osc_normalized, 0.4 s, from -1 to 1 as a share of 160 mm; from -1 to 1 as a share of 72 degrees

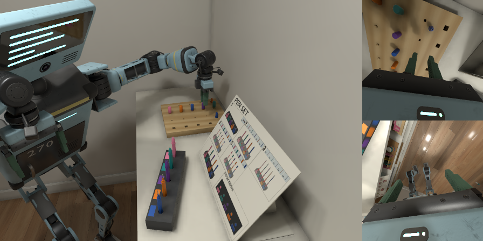R 347 -115 1065, 0 0 -100, 0 -100 0, 110. L 381 611 926, -1 -1 -100, 79 -61 0, 28. Base. Camera 952 -259 1489, -54 65 -54, 79 62 -4

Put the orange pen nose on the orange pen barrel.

[0.000, 0.000, 0.000, 0.000, 0.000, 0.000, -1.00, -0.177, 0.549, -0.073, 0.006, 0.001, 0.150, 0.49, 0.000, 0.000, 0.000]
